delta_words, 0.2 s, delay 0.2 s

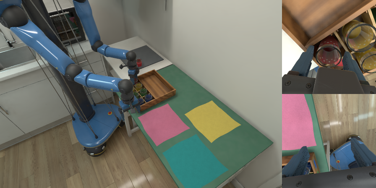R -112 759 580, 0 100 0, -86 0 -51, 94. L -111 846 991, 0 100 0, -27 0 -96, 68. Base. Camera 920, -5 71 70, 100 7 0

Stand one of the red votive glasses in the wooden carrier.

R right 0 L up 4 tipaway 0 open 1 B500500500
